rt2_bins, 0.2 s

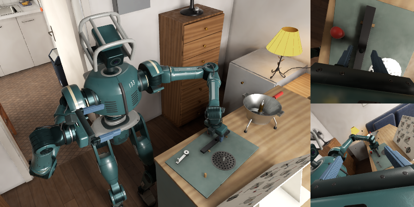R 424 -168 457, -8 99 -15, 97 4 -25, 110. L 417 383 55, -5 27 -96, 99 17 -1, 48. Base. Camera 1027 -327 978, -69 39 -61, 52 85 -4

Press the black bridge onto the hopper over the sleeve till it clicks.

0 128 128 128 128 128 128 0 128 128 127 128 128 128 143 128 128 128
